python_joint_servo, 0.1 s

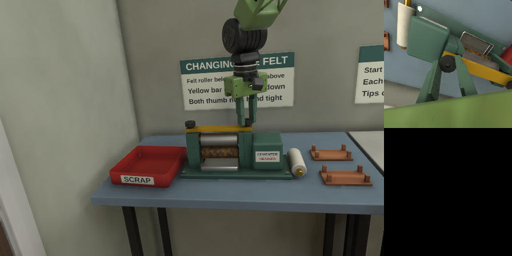R joints -4 42 92 0 46 -1, 917 65 141, 0 0 -100, -10 99 0, 28. Torso joints 594. Base. Camera 246 452 411, 90 -30 -33, -34 -93 -9
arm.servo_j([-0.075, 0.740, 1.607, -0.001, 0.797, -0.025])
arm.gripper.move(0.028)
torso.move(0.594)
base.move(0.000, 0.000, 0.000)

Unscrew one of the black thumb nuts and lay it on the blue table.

arm.servo_j([-0.075, 0.740, 1.605, -0.002, 0.798, -0.387])
arm.gripper.move(0.019)
